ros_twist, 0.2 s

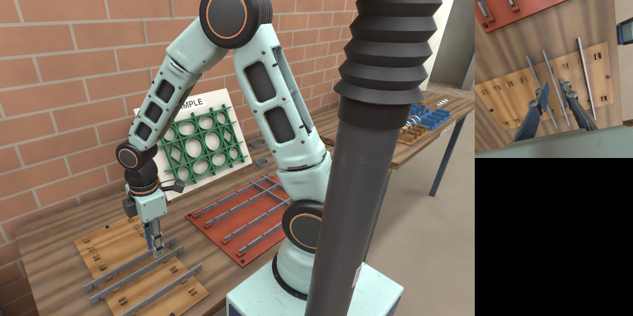R 381 174 81, 1 -1 -100, -100 5 -1, 27. Base. Camera -186 391 650, 66 -59 -48, -67 -75 0

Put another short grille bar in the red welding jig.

twist: {linear: {x: 0.009, y: 0.104, z: -0.046}, angular: {x: 0.00, y: 0.01, z: 0.20}}
gripper: {position: 0.027}
cmd_vel: {linear: {x: 0.000, y: 0.000}, angular: {z: 0.00}}
